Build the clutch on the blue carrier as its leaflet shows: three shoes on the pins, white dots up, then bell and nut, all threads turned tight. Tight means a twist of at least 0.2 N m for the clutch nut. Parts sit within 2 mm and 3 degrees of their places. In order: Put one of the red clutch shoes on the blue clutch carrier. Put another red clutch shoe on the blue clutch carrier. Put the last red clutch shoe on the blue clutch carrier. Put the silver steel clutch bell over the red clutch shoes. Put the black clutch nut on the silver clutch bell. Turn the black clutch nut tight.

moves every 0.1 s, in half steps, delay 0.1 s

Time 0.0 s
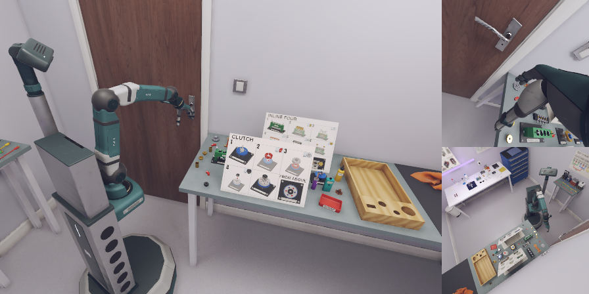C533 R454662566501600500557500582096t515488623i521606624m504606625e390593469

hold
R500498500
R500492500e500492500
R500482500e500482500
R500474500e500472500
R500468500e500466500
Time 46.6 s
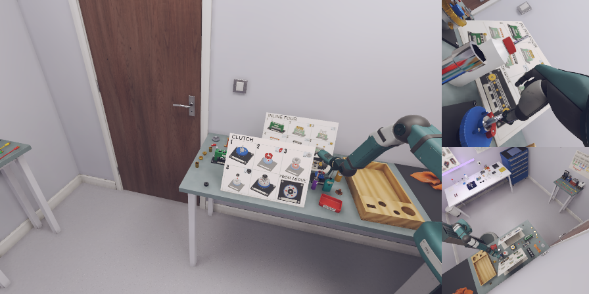C533 R649689516513580559462449577051t517501624i515590625m506543574e663583422

R508454465t499502500
R505472476
hold
hold
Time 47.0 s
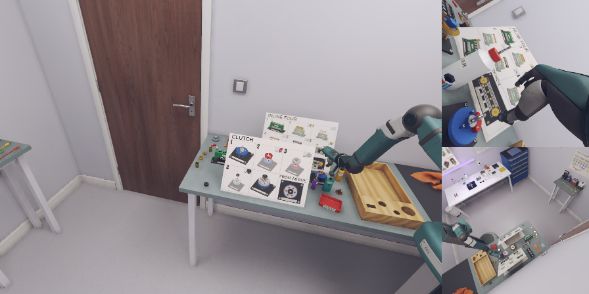C533 R651680511513579560462448577049t516503624i515590625m506543574e664573419

hold
hold
R502498499
hold
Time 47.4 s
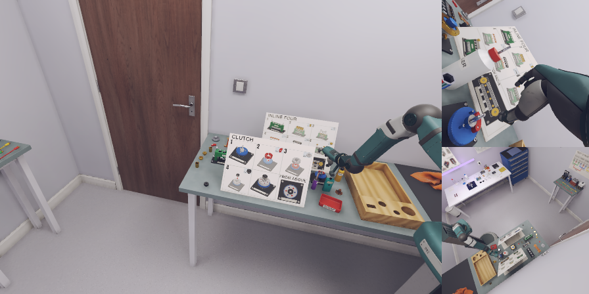C533 R651680511513579559462449577049t515503624i515590625m506543574e664573419

hold
hold
R500516521498500501500
R497532539
R489544537
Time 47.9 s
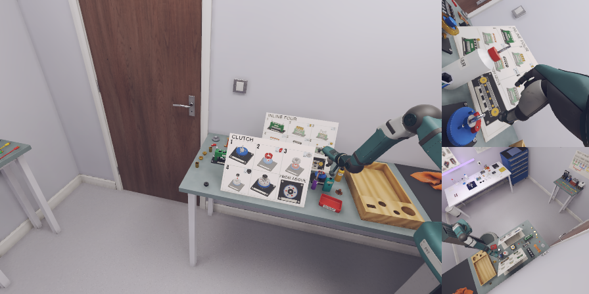C533 R651681513513580559462449577049t515503624i515590625m506543574e664575420

R482546524503498501500
R485538511
R492530502
R494520497500498500500
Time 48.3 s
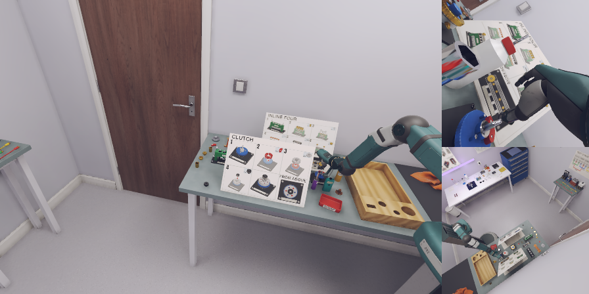C533 R648691519512579560462448577049t515503624i515590625m506543574e662587423

R491512492
R490504490500498500500
R495504487
R505504488t503496500
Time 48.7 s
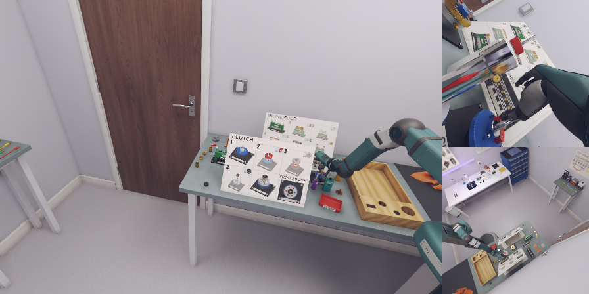C533 R646693518511579560461448576046t513506624i515590625m506543574e661588423

R515502489500502500500t504494500
R519496493t504492500
R520486495500504500500t501489499
R515470489t500489499
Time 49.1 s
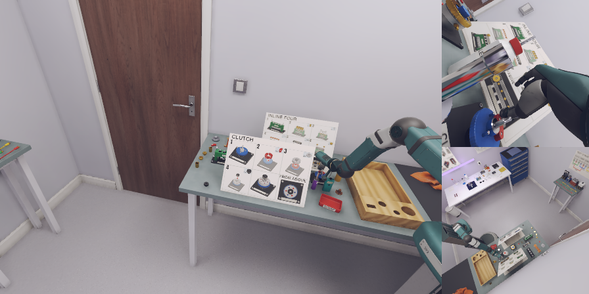C533 R647693517512580559461449577043t516509625i515590625m506543574e662587423

R508456486t500494499
R507450475t499501500
R509452467t499504500
R508470477
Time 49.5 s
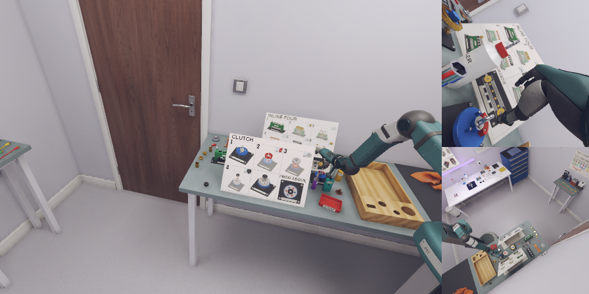C533 R650683512513579559462448577052t516500624i515590625m506543574e664575420

R503490494
hold
R500500500
R503500501499502503500
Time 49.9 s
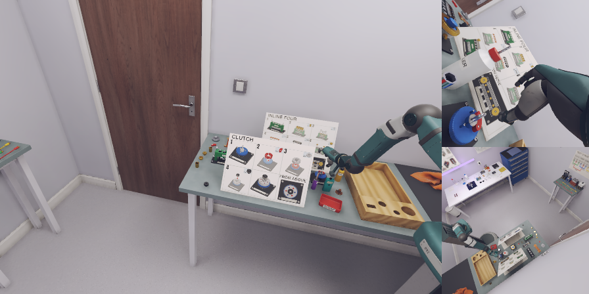C533 R651681511513579559462449577049t515502624i515590625m506543574e664573419

R508508514497506511500
R515516526494512522500
R515524530494514526500
R513530527495514528500
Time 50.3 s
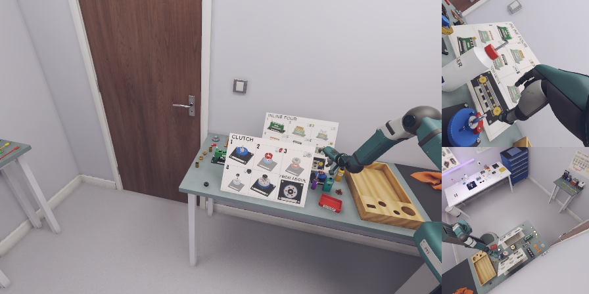C533 R652683513508582557470448580049t515502624i515590625m506543574e665576420

R509530520498514529500
R505526513502512527500
R503524505503508517500
R501524502501502506500
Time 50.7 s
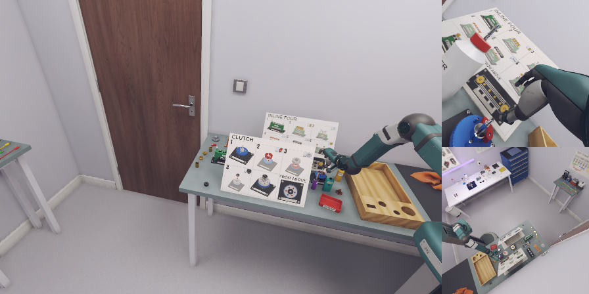C533 R654689518495583555491444583049t515503624i515590625m506543574e667585423

R496520498
R491512496
R492506493500498500500
R493502492
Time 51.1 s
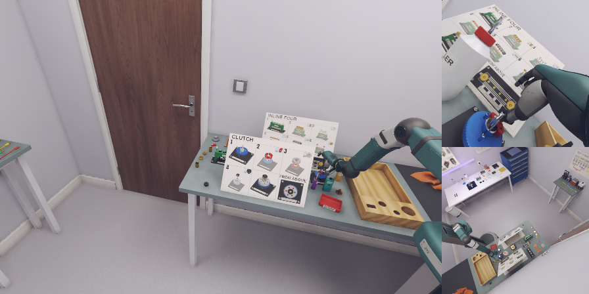C533 R653693518494583556492444583048t514504624i515590625m506543574e666588424

R502500492
R509500492500502500500
R515494494t502495500
R516486495500502500500t502495500
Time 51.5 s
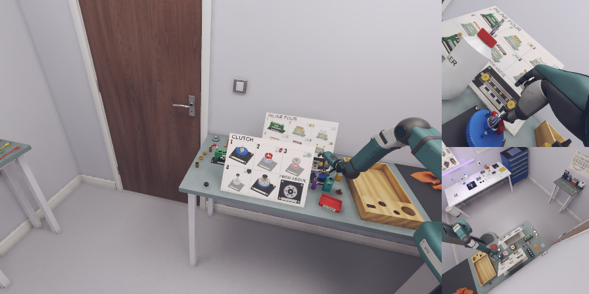C533 R654693516494583556492444583046t514506624i515590625m506543574e666586423

R510474497t502495500
R505462493t500499500
R500456477t499501500
R497456467
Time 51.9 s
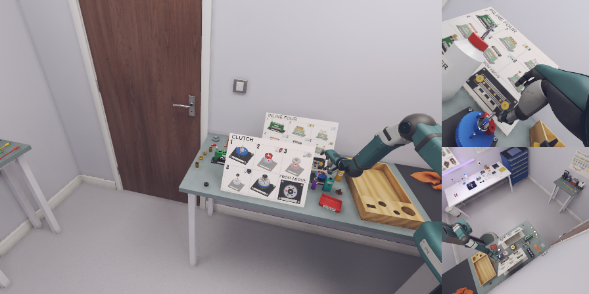C533 R655688515495583556493444583051t516501624i515590625m506543574e667582422

R498472476
hold
hold
hold
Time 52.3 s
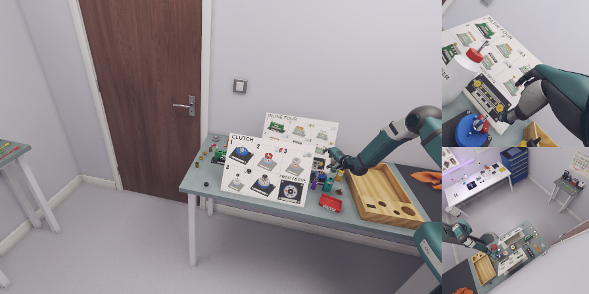C533 R655682510495583556493444582050t515502624i515590625m506543574e667575420

R492474486489498497500t500502499i500497496
R483446471477496497500t501507494i501488482
R478426457473496497500t501512485i501489483
R475420452473494497500t500510484i501491488
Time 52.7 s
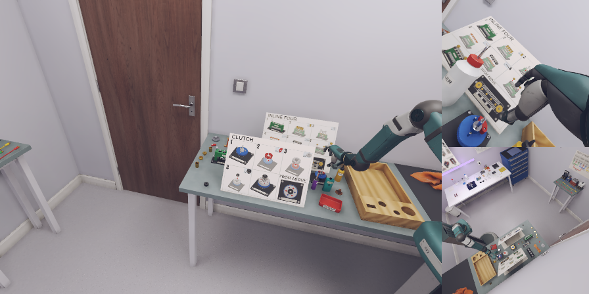C533 R653676507495587549491451587042t516506623i515583619m506543574e666567416

R473418453480494498500t500509488i501491497
R473416453487494498500t501510495i501495500
R472416452493494500500i501495500
R470416453496494500500t500500499
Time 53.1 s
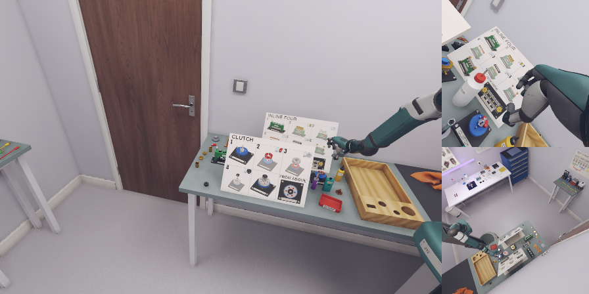C533 R648659497495593536486464592023t516520607i517571608m506543574e665547403

R471418454496494500500t500499500i500498500
R473424458497494499500t500501500
R482452473t500502500
R492484491499498498500i500498499
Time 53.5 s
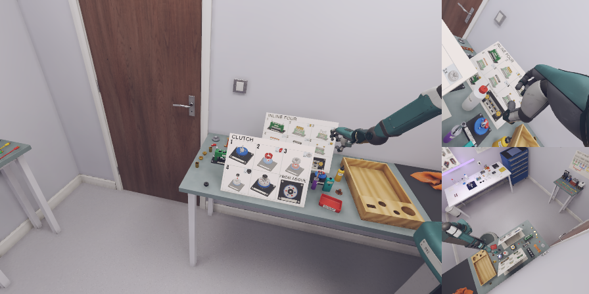C533 R642640486493594534482466592018t517523607i517569608m506543574e665533385

Rt500501500i499500500
Rt500501500i500501500
hold
hold
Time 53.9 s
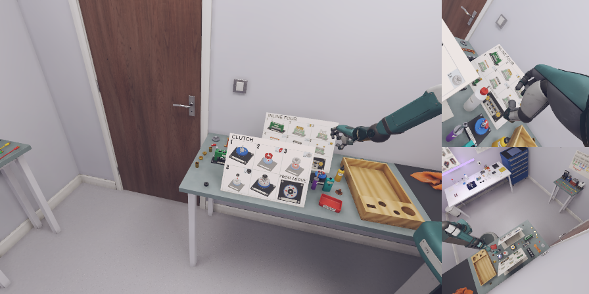C533 R641639486494594533481466592017t517524606i517569607m506543574e665533385

R498500501
hold
R497500499
R499498498500500500500
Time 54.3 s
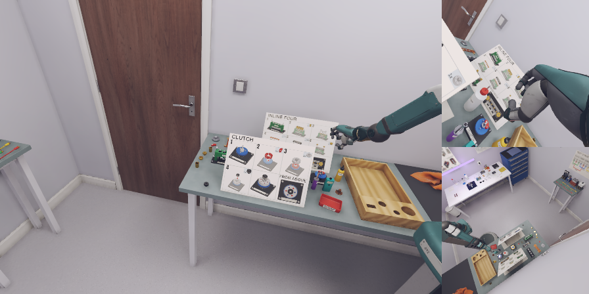C533 R641639485494594533481466592017t517525606i517569607m506543574e665533385

hold
R500500500
B504500495
B515500482
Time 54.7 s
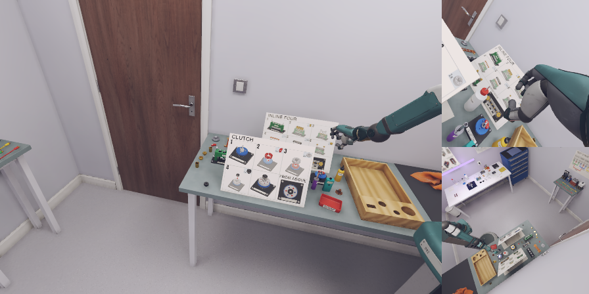C533 R641639485494594533481466592017t517525606i517569607m506543574e665533385

R498500501 B529499464
B542498449
R497502502 B549497442
B549497442
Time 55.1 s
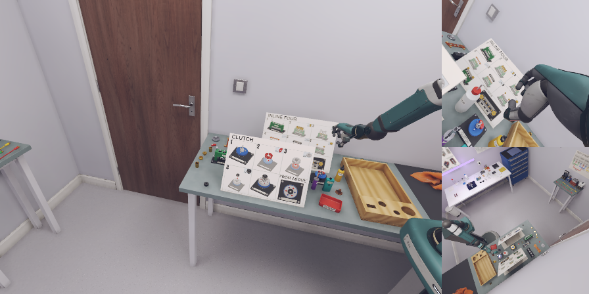C533 R645639491498594534492466594017t517525606i517569607m506543574e658533388

B543498450
B532499463
B517499480
R503498497 B507500493
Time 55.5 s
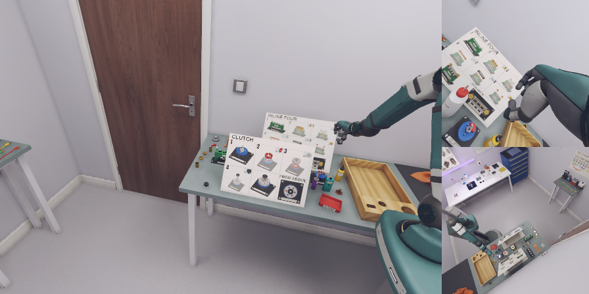C533 R649639498503594534505466594017t517525606i517569607m506543574e647533395

R503498497 B507500498
B513500495
B521500491
B528499488
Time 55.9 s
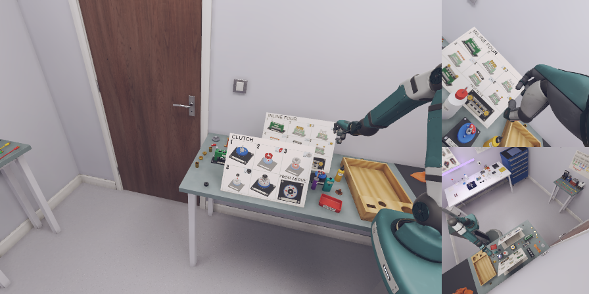C533 R646639499503594534507466594017t517525606i517569607m506543574e642533396

B535499485
B541499484
B547499482
B553499479
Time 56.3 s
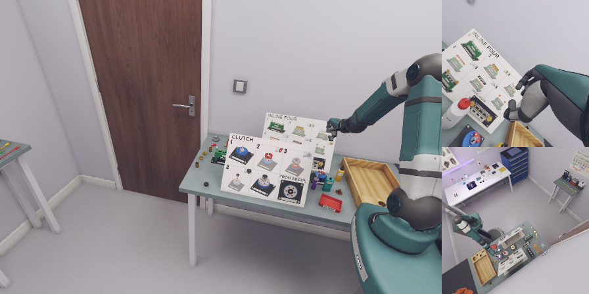C533 R638639505505594533512466593017t517525606i517569607m506543574e628533402

B557499477
R502500501 B561498475
B564498473
B567498473
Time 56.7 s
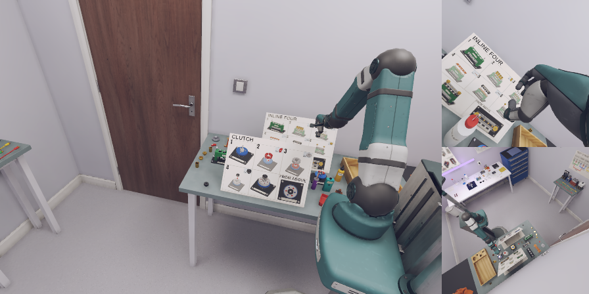C533 R625639514507594533519466592017t517525606i517569607m506543574e608533413

B570498472
B571498471
B572498471
B572498471
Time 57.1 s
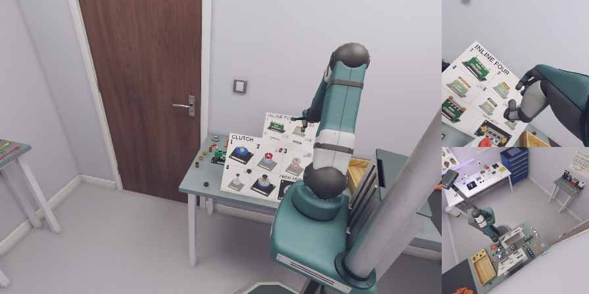C533 R613639525510594532526466590017t517525606i517569607m506543574e590533423

B570498471
B569498471
B567498472
B563498474
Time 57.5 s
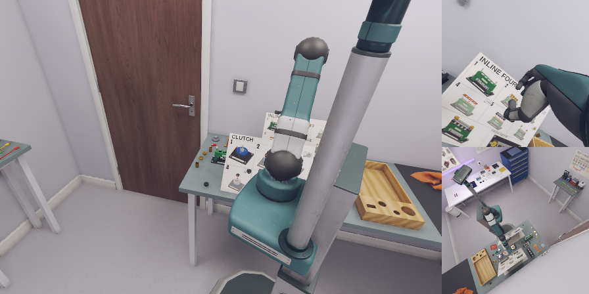C533 R600639538513594531534466588017t517525606i517569607m506543574e568533439

B560498476
B556499478
R501500498 B552499480
B546499481
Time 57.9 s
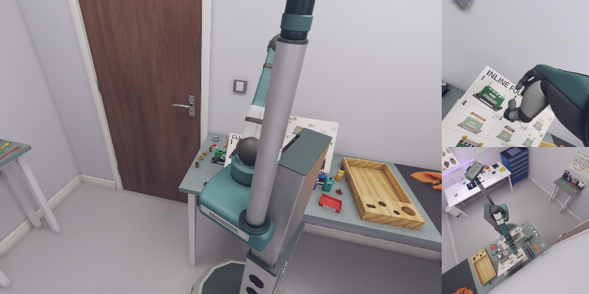C533 R590639550515594530541466585017t517525606i517569607m506543574e550533454

B540499483
R501500498 B533499486
R500500500 B526499489
B520499493
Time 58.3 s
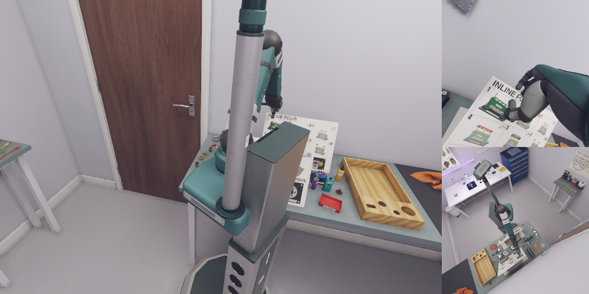C533 R584639558517594529545466583017t517525606i517569607m506543574e539533465

B513499496
B506500498
hold
hold
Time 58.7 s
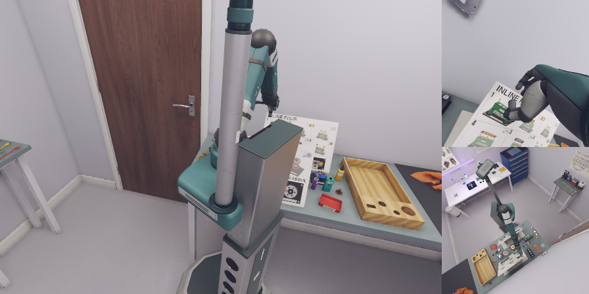C533 R582639561517594529546466582017t517525606i517569607m506543574e535533469

hold
hold
hold
hold
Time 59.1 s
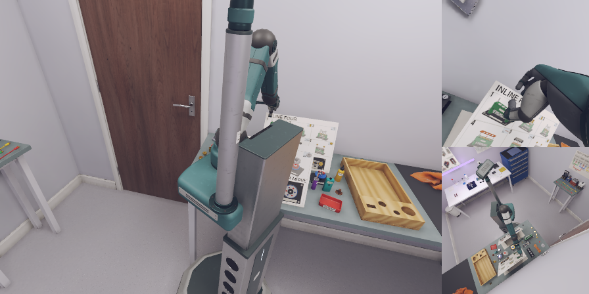C533 R582639560517594529546466582017t517525606i517569607m506543574e535533469

hold
hold
R473520505498494499500
R446540511496488499500
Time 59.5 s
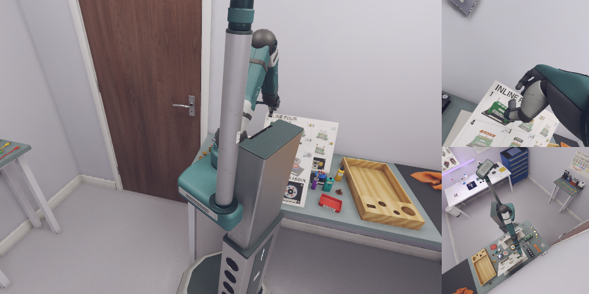C533 R582640560517594529545466582017t517525606i517569607m506543574e535533469

R429554516497484497500
R422558518499484497500
R418560516500484500500
R416562518500482500500
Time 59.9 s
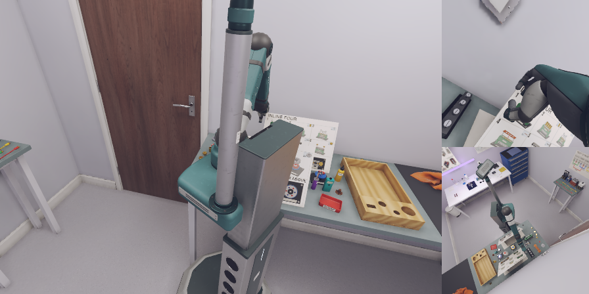C533 R566652563515595529535467588017t517525606i517569607m506543574e533537476

R415562519501482498500
R415560519503482499500
R415560519501482498500
R415560519499480497500
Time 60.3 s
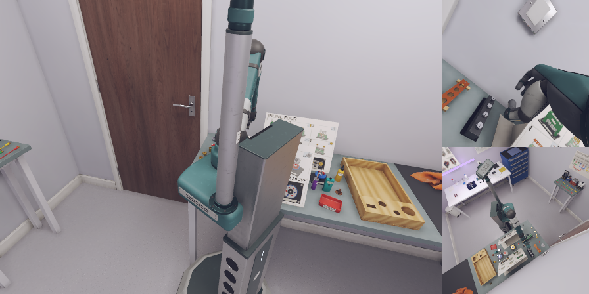C533 R549665567512594532522467592017t517525606i517569607m506543574e530544486

R415560519497480497500
R415560519494478494500
R414562521492476493500
R414562521491474490500
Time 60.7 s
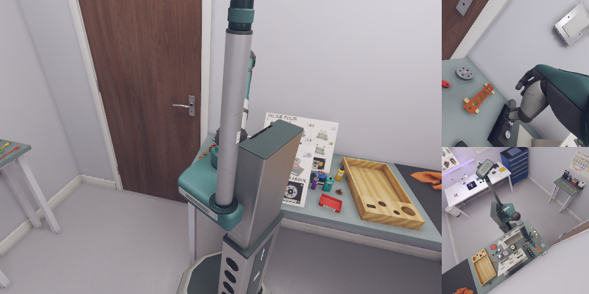C533 R529680572511595529503470595017t517525606i517569607m506543574e522556498

R416560522487472487500
R418558523486470487500
R421554519484470484500
R426550519484472484500
